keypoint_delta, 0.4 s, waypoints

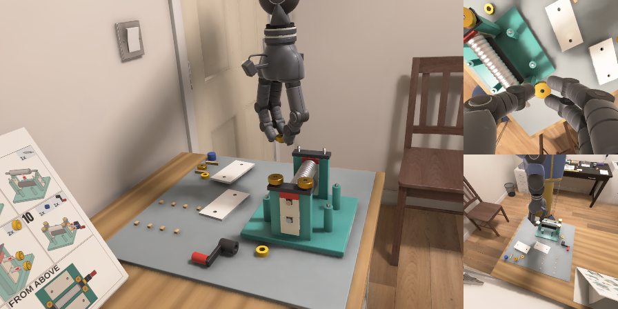R 83 263 733, -1 100 -1, -47 0 88, 15, tips 0 -20 176, 15 18 179, -15 17 178. Camera 429, -3 38 92, 100 8 0

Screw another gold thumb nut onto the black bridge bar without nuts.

R531501487501499518504500484t500511496i500489497m500493497
